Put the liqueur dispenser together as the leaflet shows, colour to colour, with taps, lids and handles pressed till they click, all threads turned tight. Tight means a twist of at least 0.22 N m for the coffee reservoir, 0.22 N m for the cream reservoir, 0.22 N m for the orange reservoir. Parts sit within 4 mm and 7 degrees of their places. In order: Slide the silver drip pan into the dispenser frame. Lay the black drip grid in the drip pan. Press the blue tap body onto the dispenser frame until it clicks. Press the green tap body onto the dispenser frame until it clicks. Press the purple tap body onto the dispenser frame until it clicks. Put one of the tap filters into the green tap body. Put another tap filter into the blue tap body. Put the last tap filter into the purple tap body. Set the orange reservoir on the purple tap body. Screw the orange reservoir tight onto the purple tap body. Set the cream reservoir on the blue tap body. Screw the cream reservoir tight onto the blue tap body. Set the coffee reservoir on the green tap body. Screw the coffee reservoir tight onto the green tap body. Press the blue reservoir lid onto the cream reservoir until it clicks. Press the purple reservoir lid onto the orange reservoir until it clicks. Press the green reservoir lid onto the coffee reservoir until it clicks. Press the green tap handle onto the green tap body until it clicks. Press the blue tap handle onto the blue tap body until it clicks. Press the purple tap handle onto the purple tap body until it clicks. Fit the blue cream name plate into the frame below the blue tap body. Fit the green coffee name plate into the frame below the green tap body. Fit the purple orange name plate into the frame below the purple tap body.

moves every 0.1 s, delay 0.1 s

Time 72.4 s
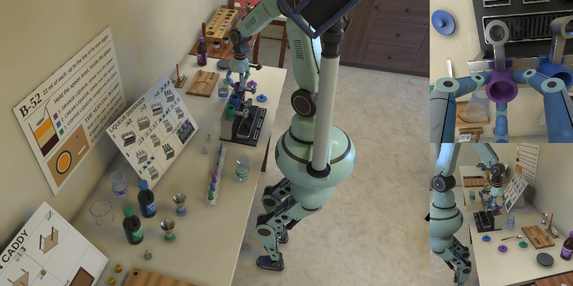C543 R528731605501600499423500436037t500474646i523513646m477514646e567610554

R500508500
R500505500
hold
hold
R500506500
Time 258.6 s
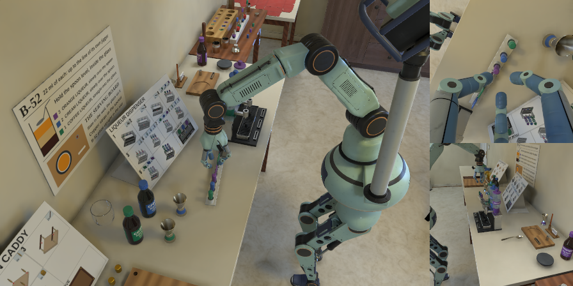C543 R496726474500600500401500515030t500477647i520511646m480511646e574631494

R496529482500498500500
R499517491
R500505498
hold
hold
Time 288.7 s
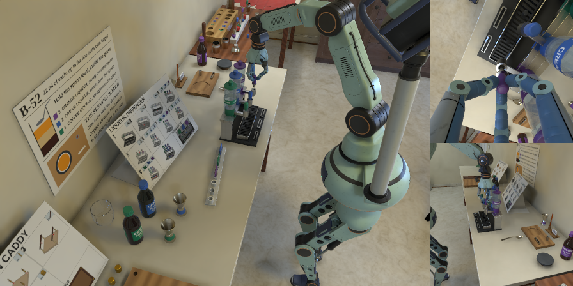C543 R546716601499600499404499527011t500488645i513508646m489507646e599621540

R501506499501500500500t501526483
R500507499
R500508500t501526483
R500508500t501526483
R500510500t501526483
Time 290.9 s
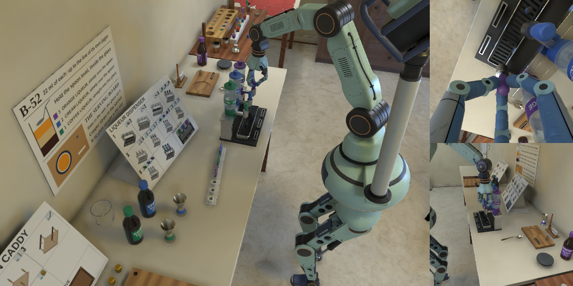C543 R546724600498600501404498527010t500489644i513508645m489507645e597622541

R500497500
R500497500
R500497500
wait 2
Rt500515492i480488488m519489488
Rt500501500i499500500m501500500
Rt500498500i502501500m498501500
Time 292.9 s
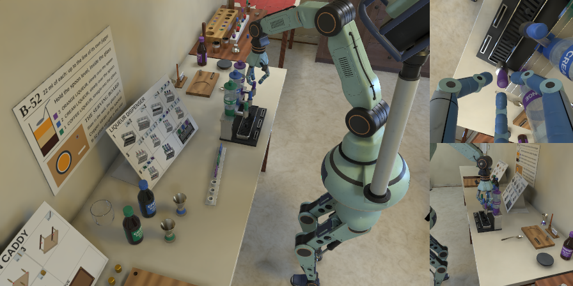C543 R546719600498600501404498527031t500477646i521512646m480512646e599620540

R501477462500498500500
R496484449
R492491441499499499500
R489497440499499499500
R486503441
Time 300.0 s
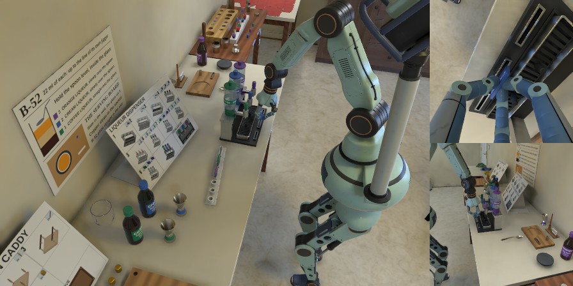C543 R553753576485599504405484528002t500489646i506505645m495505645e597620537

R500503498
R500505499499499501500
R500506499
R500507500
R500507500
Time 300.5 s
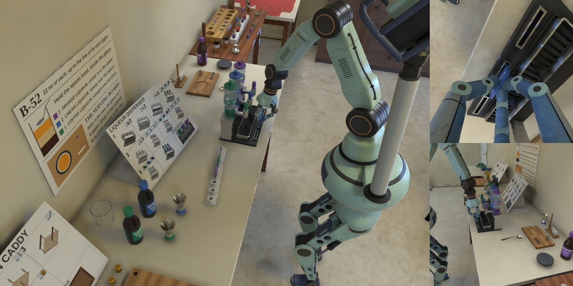C543 R553755576483599502405483527002t500489646i506505645m495505645e596621538

R498505500
R496503501
R495502502
R495502502
R497503501
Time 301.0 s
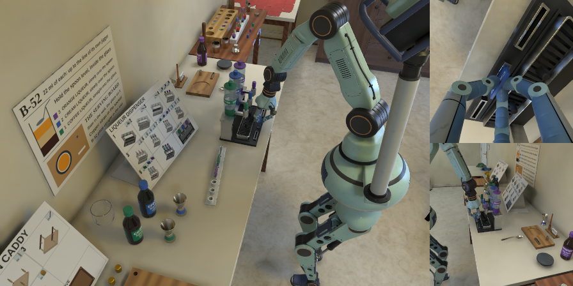C543 R552758576483599502405484527002t500489646i506505645m495505645e594623540

R499504500
hold
hold
hold
R499500501t500506497i494496496m506496496
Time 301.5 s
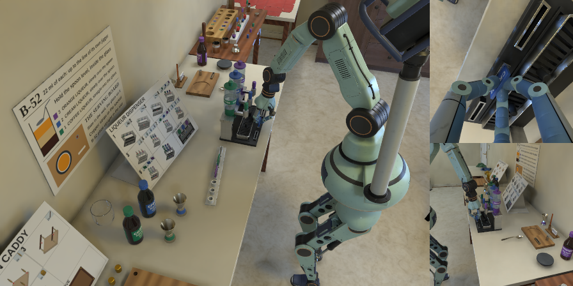C543 R551759576484599502405484527002t500489646i506505645m495505645e593624541

Rt500501500i499500500m501500500
Rt500498500i502501500m498501500
Rt500496500i504502500m496502500
Rt500496499
Rt500497500
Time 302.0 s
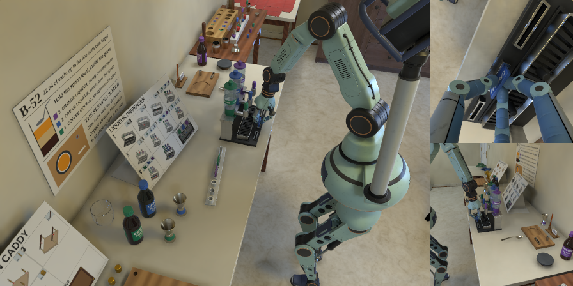C543 R551759577483599502405483527008t500486646i509507645m492507646e593624541

Rt500499500i502501500m496501500
Ri503501501m496501501
Ri503500501m496501501
R500496500t500493501i509504501m491504501
R500487500
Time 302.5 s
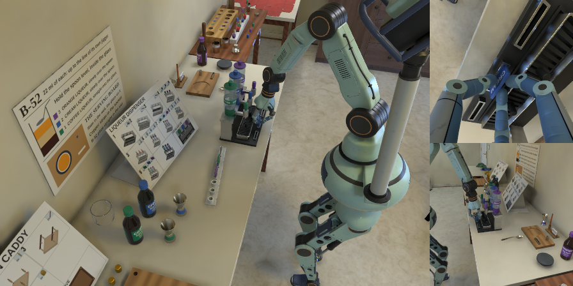C543 R551759577483599502405483527015t500484646i513508646m487508646e593624541

R502480495499500499500
R506477485499500498500
R506478472500500497500
R503481457500500496500
R497487448499500496500
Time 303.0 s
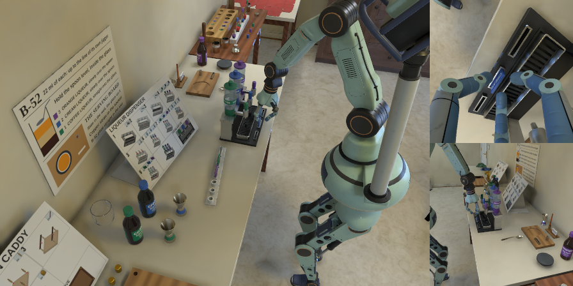C543 R553748568486599502405486527031t500477647i520512646m480512647e599617533

R490491444499501496500
R483493444499501497500
R475495446499499497500
R467496452499498497500
R457497459499497498500
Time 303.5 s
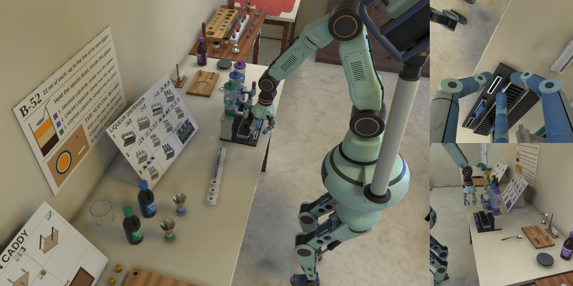C543 R544744538493600501404493527031t500477647i520512646m480512647e601613519

R450497465499496498500
R447498471499495498500
R447499475499495498500
R446501476499495498500
R451504479499496498500
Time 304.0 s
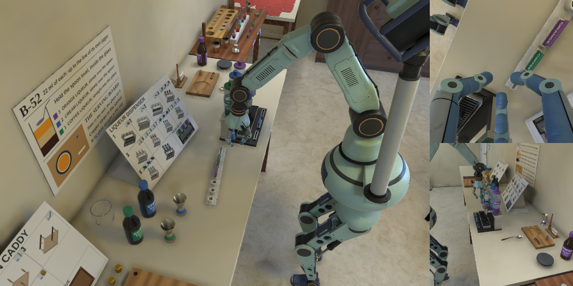C543 R517742522498600501402498520031t500477647i520512646m480512647e586621514

R462507485500497499500
R475507491500498500500
R489503496
hold
hold
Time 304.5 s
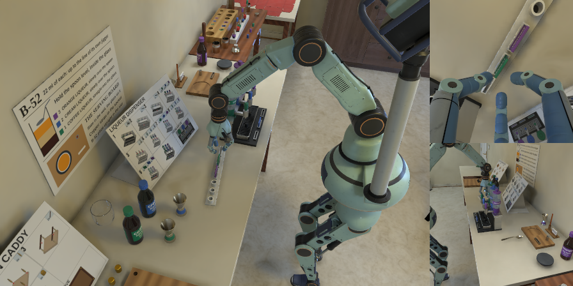C543 R502745516500600500401500516031t500477647i520512646m480512647e573631511

hold
R499512500
R499524500
R499529501
R499528501
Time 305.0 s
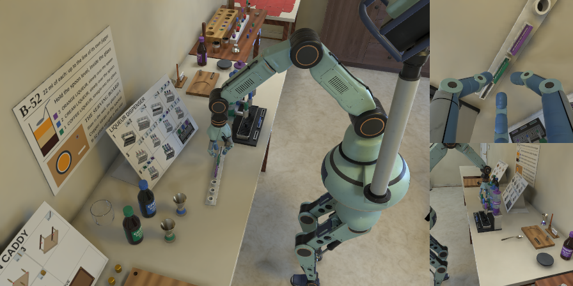C543 R502751516500600500401500516031t500477647i520512646m480512647e571634512

R500524500
R501517500
R500508500
hold
hold
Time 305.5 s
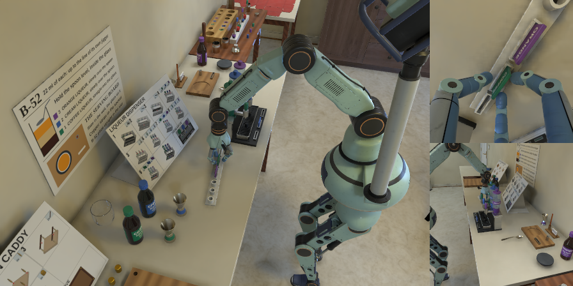C543 R502761516499600500401499516031t500477647i520512646m480512647e566639512

hold
Rt500506499i496497500m505497500
hold
Rt500506500
Rt500504500i496497500m505497500
Rt500504500i496498500m505497500
Rt500505500i496498500m505497500
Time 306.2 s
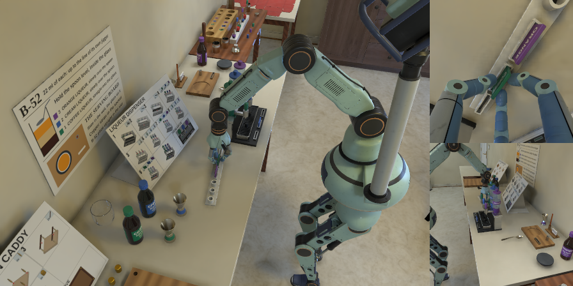C543 R502761516499600500401499516018t500484647i515509647m485509647e566639512

Rt500505500i496498500m505497500
Rt500505500i496497500m505497499
Rt500500499i496497500m501499499
Rt500499499i495497499
Ri495497499
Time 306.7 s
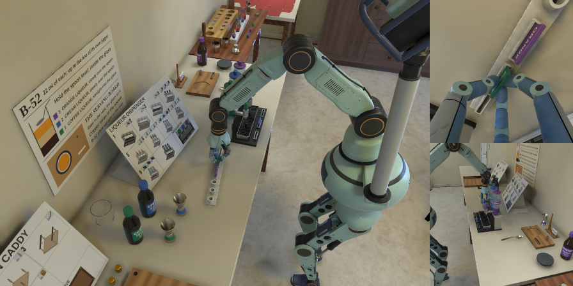C543 R502761516499600500401499516009t500487647i511506647m490506647e566639512

Ri495497500
Ri496497500
Ri499498499m501499500
Rt500505498i494495495m506496497
Rt500510495i489493491m512493493
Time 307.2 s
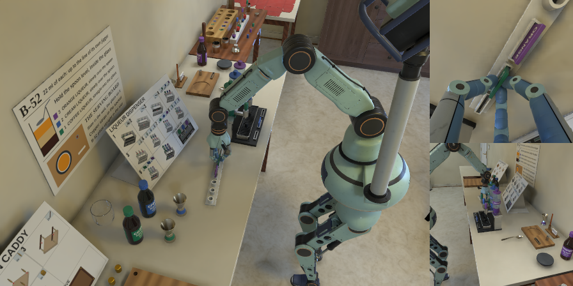C543 R502761516499600500401499516007t500486647i507505647m490506646e566639512

Rt500512494i486491490m514492491
hold
hold
hold
R500490500
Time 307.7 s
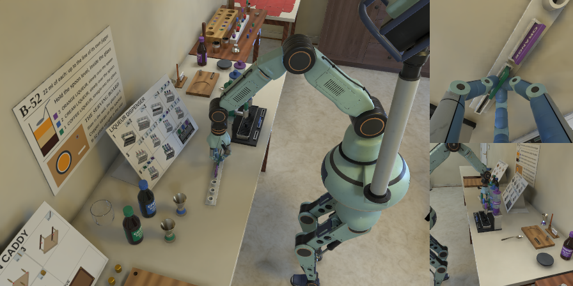C543 R502761516499600500401499516002t500488646i505504645m493504645e566639512

R502480501
R512475504500501501500
R523476510500503502500
R537479517501505502500
R549485523501506502500
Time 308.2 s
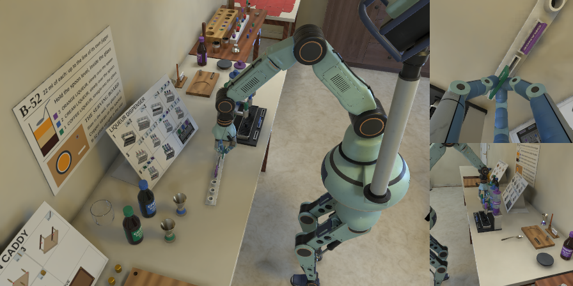C543 R509750519497600501402497518002t500488646i505504645m493504645e573631513

R555491527500507502500
R556496530500507502500
R553500534501507502500
R548503538501505503500
R537507543501503504500
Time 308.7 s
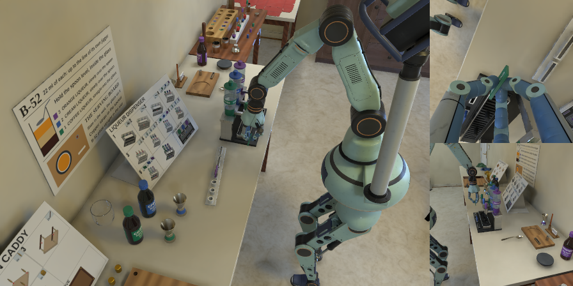C543 R538747535492600502405492530002t500488646i505504645m493504645e593617517

R525511545502500504500
R512514540502498503500
R504515531502498502500
R500509517
R500503505501499501500
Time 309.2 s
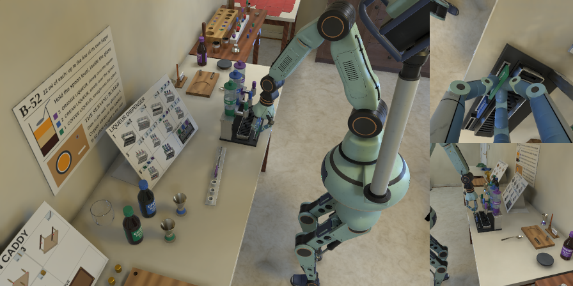C543 R547753555486599504406485529002t500488646i505504645m493504645e596617526

hold
R500500500
hold
R499502500500499500500
R499504499500499501500
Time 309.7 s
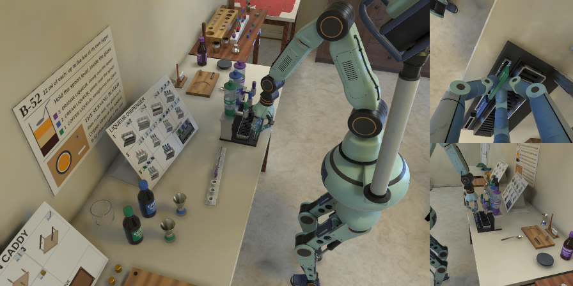C543 R547753555485599505405484528002t500488646i505504645m493504645e595618527

R499506499500499501500
R500507499
R500507500
R500507500
R498505501
